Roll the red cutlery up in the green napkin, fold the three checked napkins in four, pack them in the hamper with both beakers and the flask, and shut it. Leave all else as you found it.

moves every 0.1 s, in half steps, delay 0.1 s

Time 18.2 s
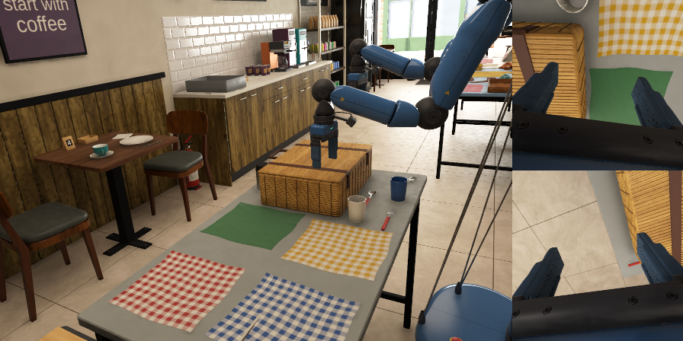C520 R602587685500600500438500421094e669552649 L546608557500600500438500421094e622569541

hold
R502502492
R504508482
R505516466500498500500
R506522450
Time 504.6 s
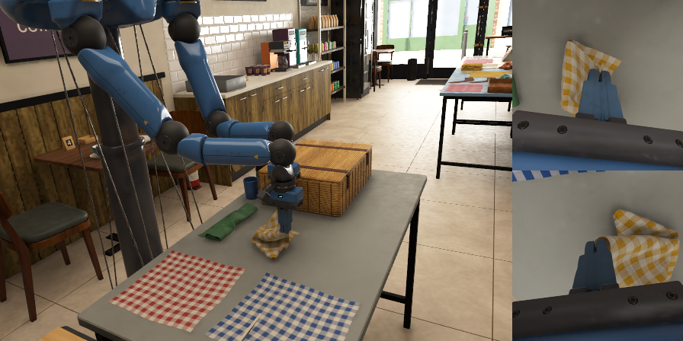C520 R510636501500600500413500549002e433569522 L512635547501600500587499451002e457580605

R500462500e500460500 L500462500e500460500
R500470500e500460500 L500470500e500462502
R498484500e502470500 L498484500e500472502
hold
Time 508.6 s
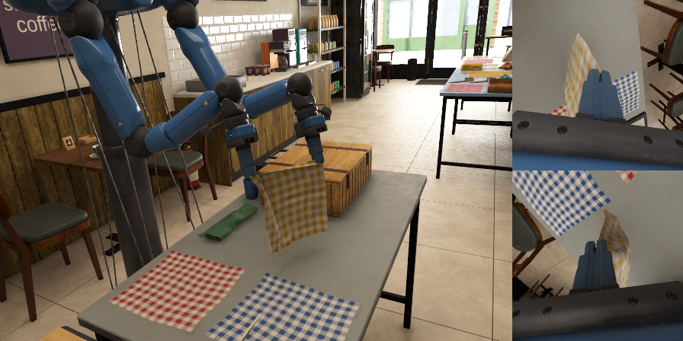C520 R488593499518594471452534581002e407573531 L538597529518594470548465419002e470562598

hold
hold
hold
hold
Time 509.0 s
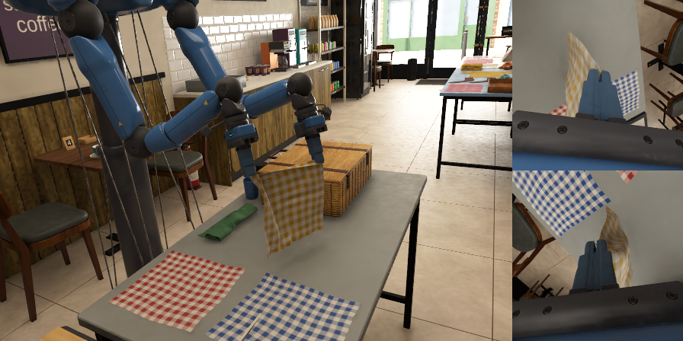C520 R488593499518594471452534581002e407573531 L538597529518594470548465419002e470562598

hold
hold
hold
hold
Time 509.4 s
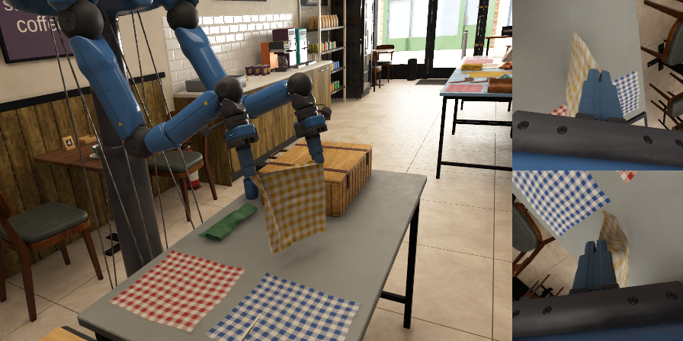C520 R488593499518594471452534581002e407573531 L538597529518594470548465419002e470562598

hold
hold
hold
hold
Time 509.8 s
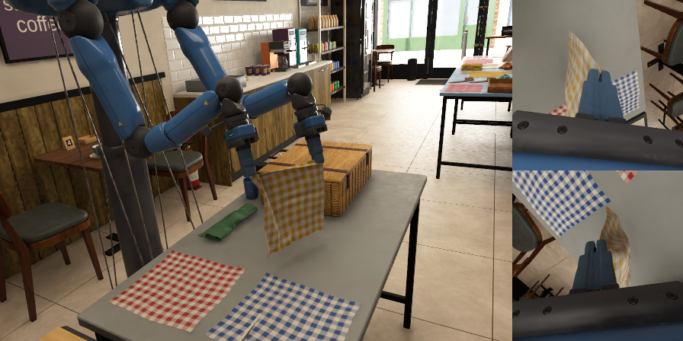C520 R488593499518594471452534581002e407573531 L538597529518594470548465419002e470562598

hold
hold
hold
hold
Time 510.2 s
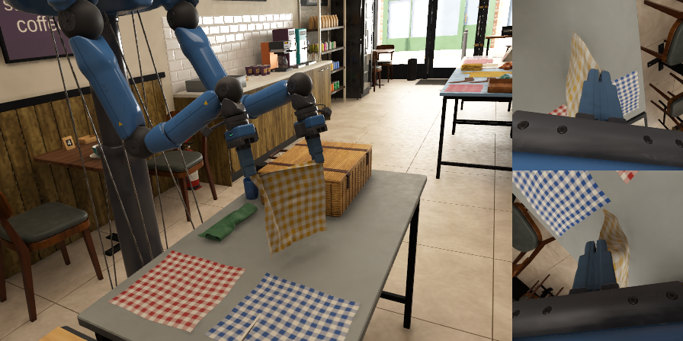C520 R488593499518594471452534581002e407573531 L538597529518594470548465419002e470562598

hold
hold
hold
hold
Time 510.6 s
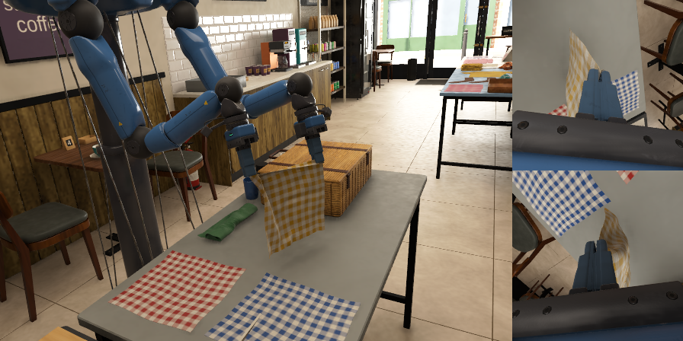C520 R488593499518594471452534581002e407573531 L538597529518594470548465419002e470562598

hold
hold
hold
hold
R494500509 L496500511
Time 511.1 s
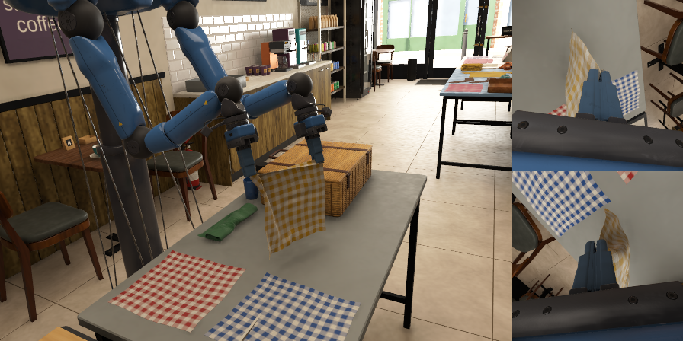C520 R488593499518594471452534581002e407573531 L538597529518594470548465419002e470562598

R488500518502500502500 L490500520502500500500
R484500525503500503500 L484502527504500501500
R484502529503500503500 L481504531505500503500
R484510529505500505500 L482510529505498503500
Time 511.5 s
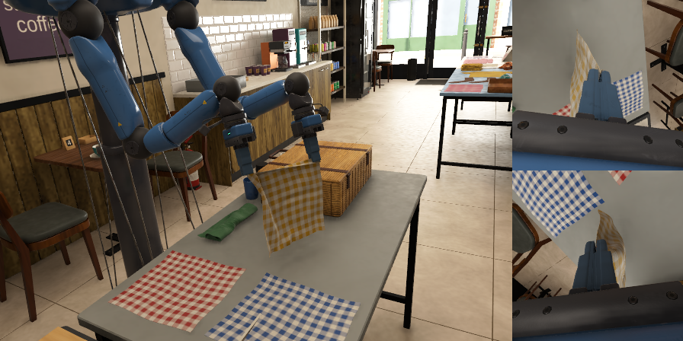C520 R486593503517595472452532582002e406574532 L535597533517594472548467419002e468564600

R484516527505500505500 L484516527505498503500
R486520526505500503500 L484520525505500503500
R487522524505500503500 L485524523505500503500
R487524522505500503500 L487524522506500501500
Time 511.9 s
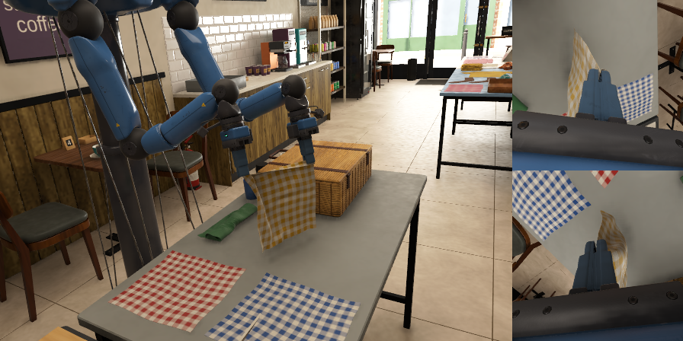C520 R482597510514596476451527583002e402575534 L531602539514596476549472418002e464567603

R487524522505500503500 L487522522506500501500
R487522522505500503500 L487524522505500503500
R487522522505500503500 L487524522505500503500
R487524522503500503500 L487524522505500503500
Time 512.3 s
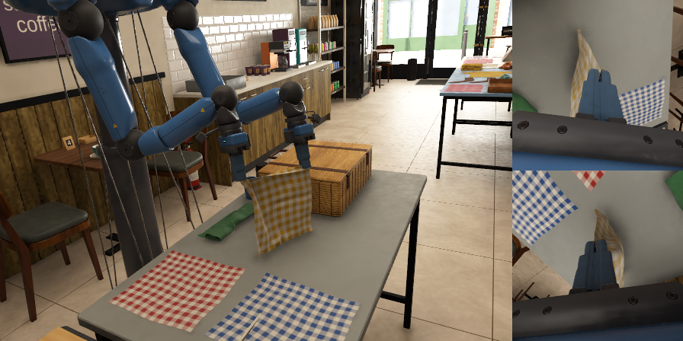C520 R480602514512597480450523584002e400575534 L529606543513597479549476416002e462568605

R487524522503500503500 L487522522505500503500
R487522522505500503500 L487522522505500503500
R485524521507500504500 L487524522505500503500
R485524521505502503500 L487524522505500503500
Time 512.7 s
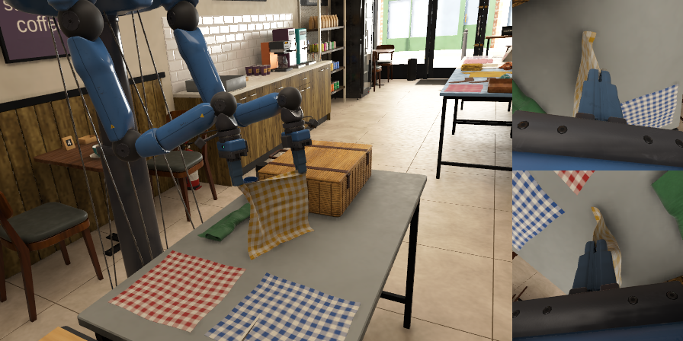C520 R477607519509598483450519584002e397576535 L526612548510598483550480416002e460570608

R487524522505500503500 L487524522505500503500
R487524522505500503500 L487524522505500503500
R488524520505500503500 L487524522505500503500
R487522522505500503500 L488524520505500503500
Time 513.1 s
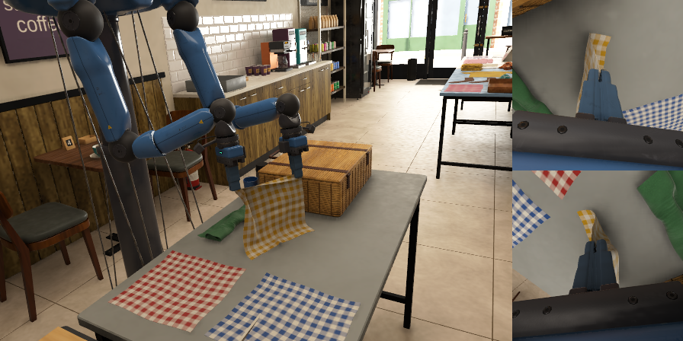C520 R474613524507599487450514585002e394577536 L523617553508599487550485415002e458571610

R485522521505500503500 L488524520505500503500
R486524519505500503500 L487524522505500503500
R487524522505500503500 L487524522505500503500
R487522522505500503500 L487522522506500501500
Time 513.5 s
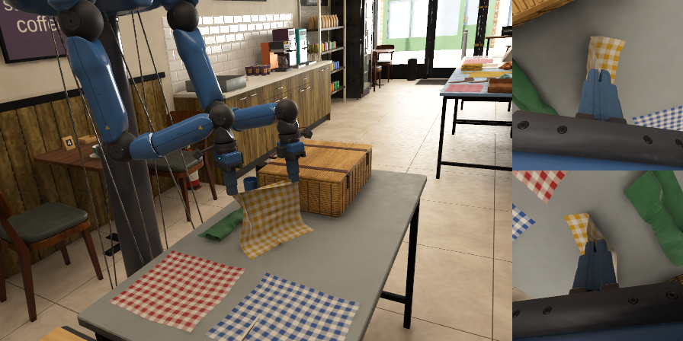C520 R471618528504600491449510586002e391577536 L520623558505599491551490414002e456572612

R487522522505500503500 L487522522506498501500
R485524521505500503500 L487524522505498503500
R485524521505500503500 L487524522505500503500
R488524520505500503500 L487524522505500503500
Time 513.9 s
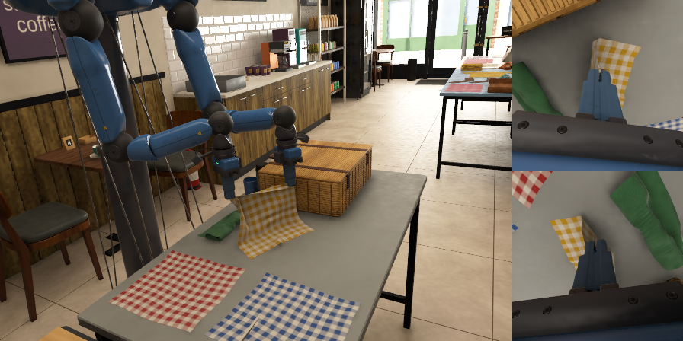C520 R468624533502600495449505586002e388577537 L517628562503600496551494414002e453573614

R488522520505500503500 L488524520505500503500
R488518518505500503500 L490520518505500503500
R491514514 L493514515
R494508507502500500500 L496506507
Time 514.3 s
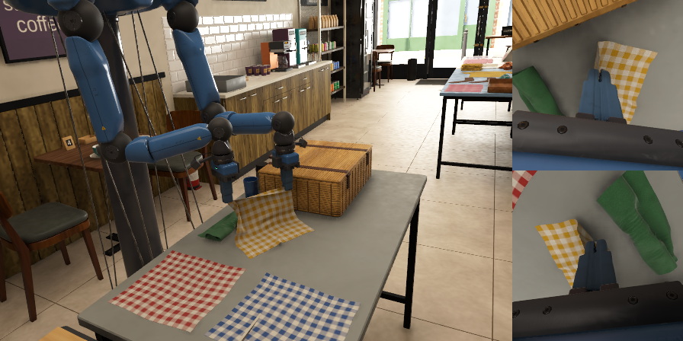C520 R466628537500600499449501586002e386577537 L515633567501600499551499414002e452574616

L498502502
R500500500
hold
hold
hold
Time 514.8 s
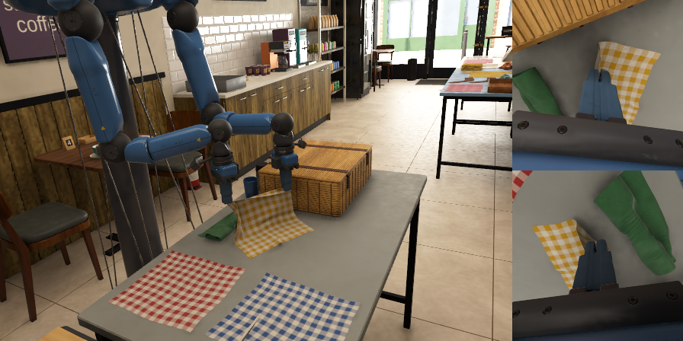C520 R466629538500600500449500586002e386577537 L515634567501600499551499414002e451574617

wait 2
R498500500 L500500500
R498510500e500510500 L500510500e502510498
R500526500e502526500 L500524500e502526498
R500536500e502538500 L500534500e502536498
R500532500e502536500 L502534500e502536498
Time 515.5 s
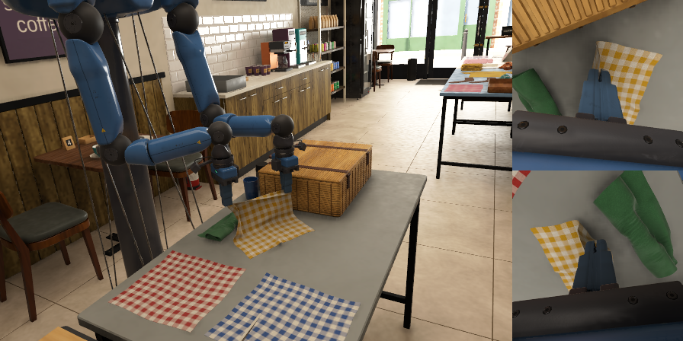C520 R465632538500600500449500586002e386580537 L514637567501600499551499414002e451577616

R500522500e500526500 L502522500e502524498
L500508500
hold
hold
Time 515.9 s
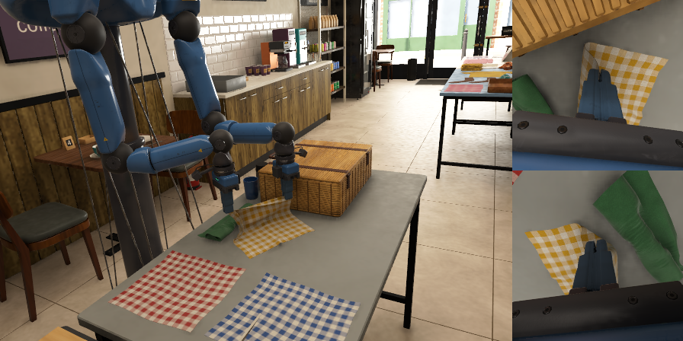C520 R466637538500600500449500586002e386586537 L515642567501600499551499414002e451582616

hold
hold
R500500498
R504502493503500503500 L503502497503500497500
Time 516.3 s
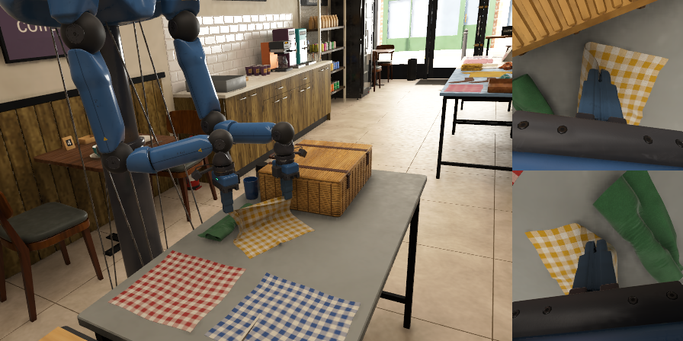C520 R465637538500600500449500586002e386585537 L515642567501600499551499414002e451582616

R507506485507498506500 L506506491506498493500
R510508480507496506500 L509510488508496490500
R513510478509496506500 L509510486509494488500
R513510478509496506500 L509510486507496487500
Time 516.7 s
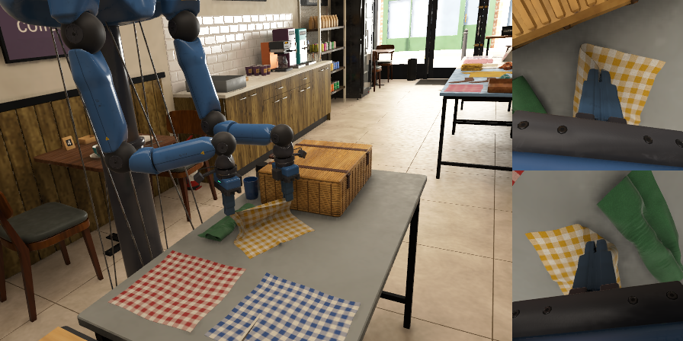C520 R467639535496600505447494585002e391585536 L516643565507600504553500415002e451582614

R513510476509496506500 L507512487506496489500
R511512478509496506500 L509512488506496489500
R513512478507498506500 L509512488506498491500
R513514478507498506500 L509512488504498493500
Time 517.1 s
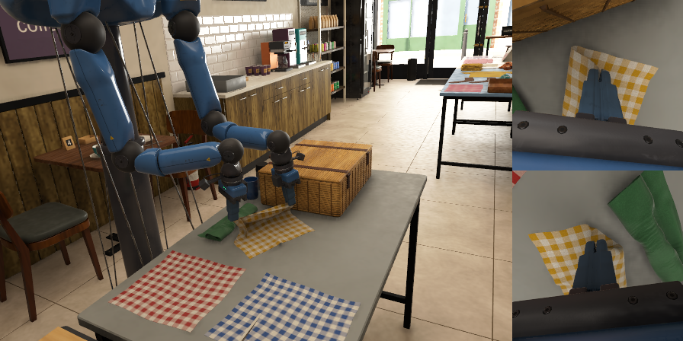C520 R470641530492599512445486583002e397584534 L518646562515598509555499417002e452581611

R513516478509498506500 L508512490503498495500
R512516480509500506500 L508512490503500495500
R510516480507500506500 L508514490503500495500
R510516480507500504500 L509514488
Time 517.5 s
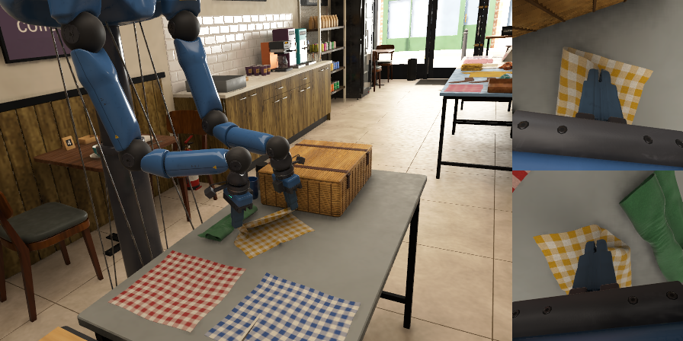C520 R473645525488598518446479581002e402583532 L519648559519598512556499417002e453580609

R512516480507500506500 L508512490503500497500
R512516480507500506500 L508512490
R510518482507500506500 L508514490
R510520482507500506500 L508516490500500498500
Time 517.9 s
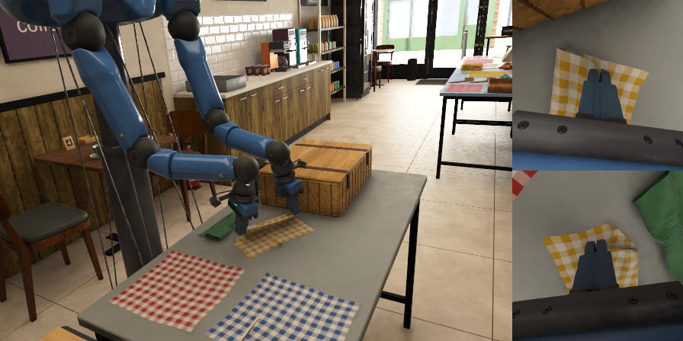C520 R476648521484596523447472580002e409580529 L521652557521597513556499417002e455579606

R510520484509500506500 L508516491
R510520484509500506500 L508516491500500498500
R510522484507500506500 L508516493
R509522486507500506500 L508516491
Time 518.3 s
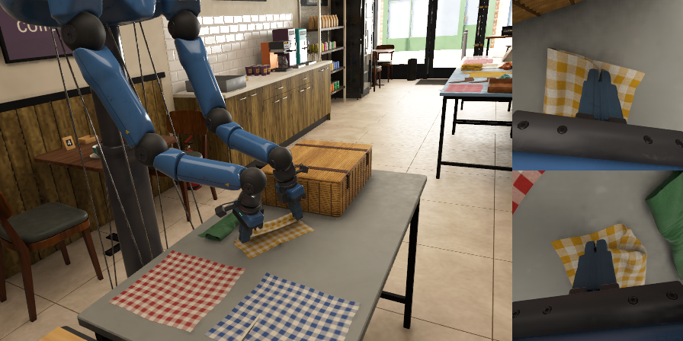C520 R478653517480593530448464578002e417577524 L523655554522597514556499417002e458577603

R507522485507500506500 L506516493
R507520487507500506500 L505514495
R506514491505500505500 L505512497
R503506495 L504506499
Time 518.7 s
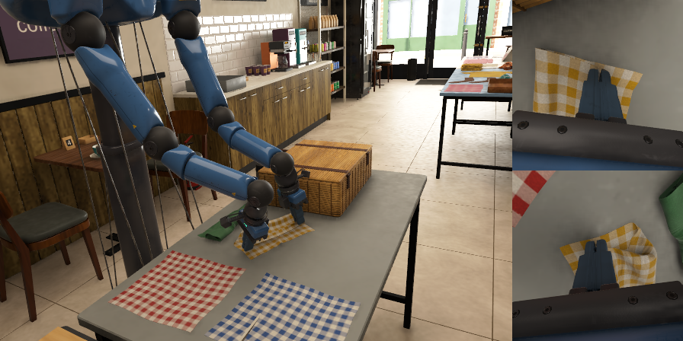C520 R480658514476590536450457575002e426571519 L524659552522597514556499417002e460575600

hold
hold
hold
L500500502
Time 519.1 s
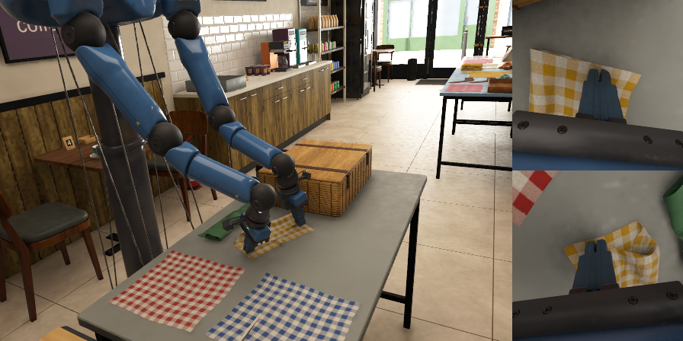C520 R481659514475590536450456575002e429569518 L524660552522597514556499417002e461575599

R498496502 L499496504502500498500
R495490503496504499500 L499490506
R492482509492508498500 L496486507
R489474512488512499500 L494482511
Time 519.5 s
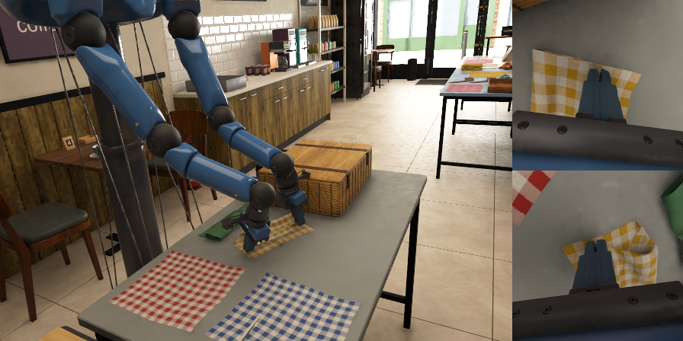C520 R481658514476590536451457576002e427570519 L524659552522596514556499417002e460575600

R489470512488512499500 L494480511
R489472512488512498500 L494478511
R491474512488512498500 L496480511
R491474512490512500500 L496482509
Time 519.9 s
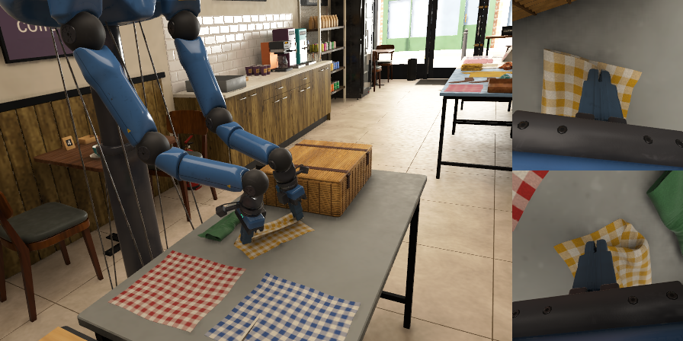C520 R479652516481594530458465583002e417577524 L523654554522596514556499417002e458577603

R491472512490514500500 L496480509
R489472512488514499500 L494480511
R489474514488514498500 L493480513500500502500
R488476516490516498500 L493482513
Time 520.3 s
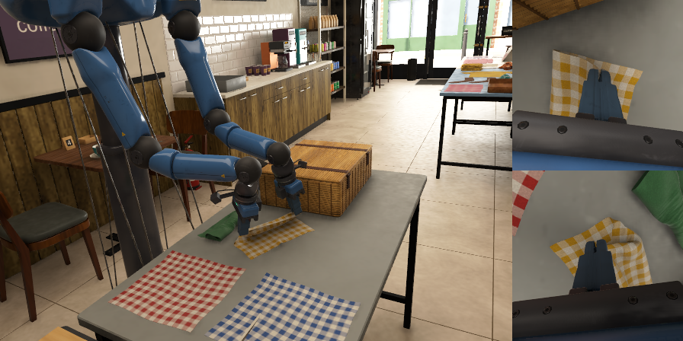C520 R477646519485596523466473590002e410580528 L522650556522596514556499417002e456579606

R488478516490516498500 L493482513
R488478518490516498500 L493482513
R486478517490518498500 L493484513500500502500
R486478517490518498500 L491484512
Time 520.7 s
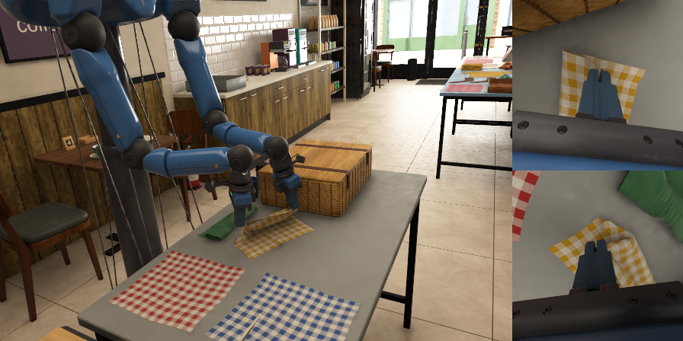C520 R475641523490598517477481595002e403582531 L520646558522597514556499417002e453580608

R486480519490518498500 L491484512498500502500
R486482519490518498500 L491484514
R486482519490518498500 L491484514500498502500
R486482519492520498500 L493484513499500504500
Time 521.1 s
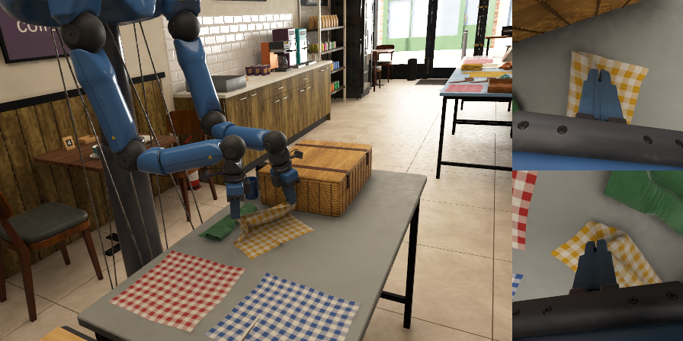C520 R472636527494599511490488599002e397584534 L518643561520597512556499417002e451581611

R486482519492520498500 L493486513
R485484521492522498500 L491486514498500502500
R485486523492524498500 L491484514498498502500
R483490523492524498500 L491484514500500502500
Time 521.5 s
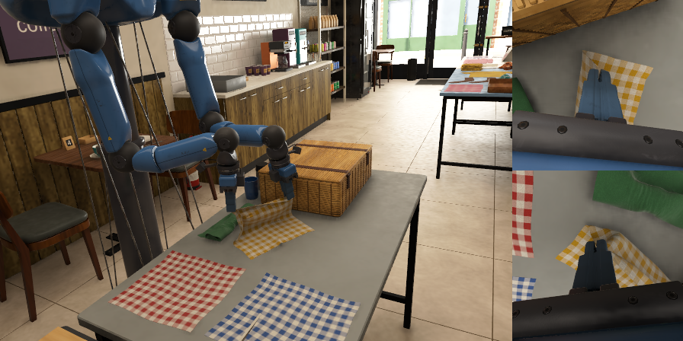C520 R469633532497600505506495600002e392585536 L516640564518598511556499417002e449582614

R483494523495522497500 L491488514500500502500
R482498525497520497500 L490494516500500502500
R483506523496516499500 L490500516
R483514521 L488506516
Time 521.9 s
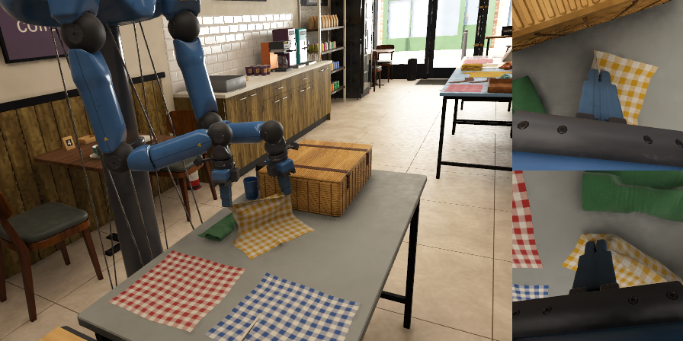C520 R465631537500600501523499597002e386585537 L514637567516598510556499417002e447583617

R483518521500504500500 L491510514500500498500
R485522521 L491514514
R488520516 L491514512502500498500
R489516512 L494510511503500497500
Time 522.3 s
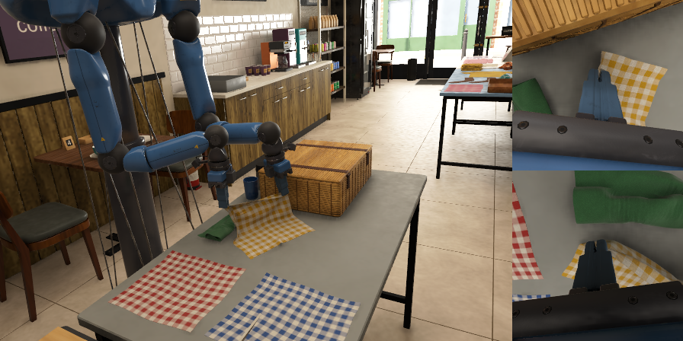C520 R462635542500600500528500596002e382586537 L512639571517598510556499417002e444584620

R494510509 L496506507
R497504503
hold
hold
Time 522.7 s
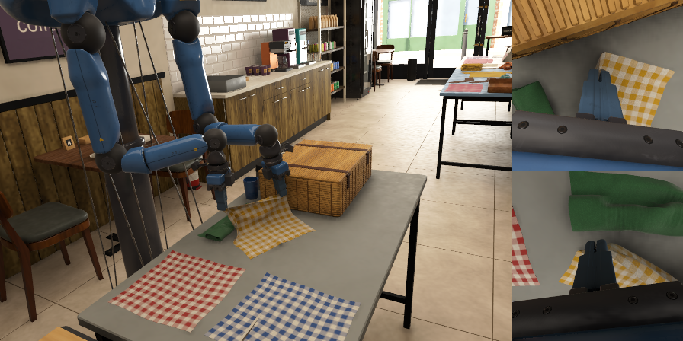C520 R460638544500600500528500596002e381586537 L511641572518598511556499417002e443584621

hold
R497502503498512500500 L500502502
R497506505498522500500 L497504503500500498500
R495508505500526500500 L497506505503500497500
R495508505500528500500 L497506505
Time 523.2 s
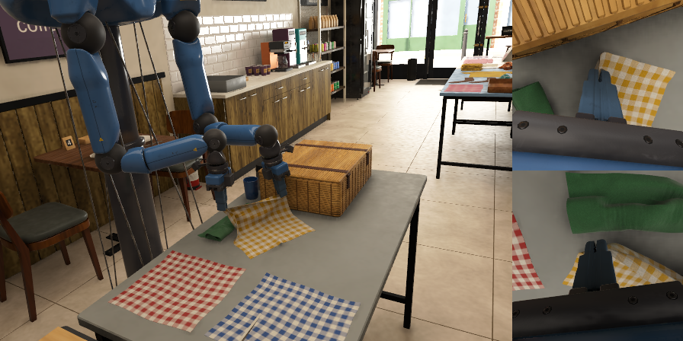C520 R460638544500600500535500593002e381586537 L511641572518598512556499417002e442584621

R496506507500528500500 L497506505
R496506507500528502500 L497506505501500496500
R495508505500528502500 L497506505
R495508505500528500500 L497506505502500498500
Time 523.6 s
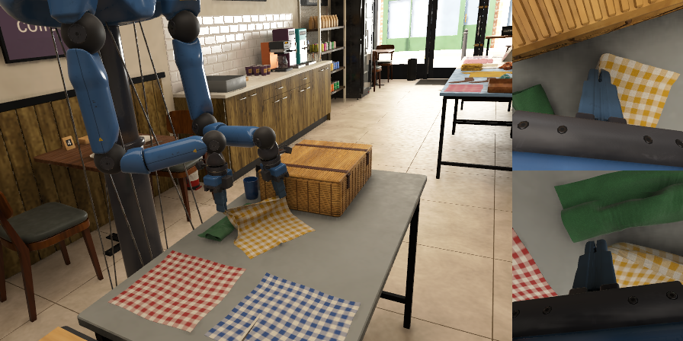C520 R459640546500600500555501584002e380586537 L510643574520597513556499417002e441585622

R496506507500528500500 L497506505502500498500
R496506507500528500500 L497506505503500497500
R497506505500528500500 L497506505
R497508505500526500500 L497504505
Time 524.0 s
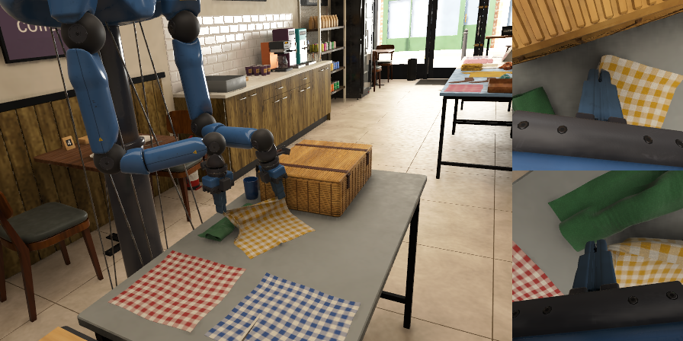C520 R458642547499600500571501570002e380586537 L509644575522596514556499417002e440585623

R496508507500526500500 L497504503500498498500
R497506505500524500500 L497504503
R497502503500514500500 L498502502502500498500
hold
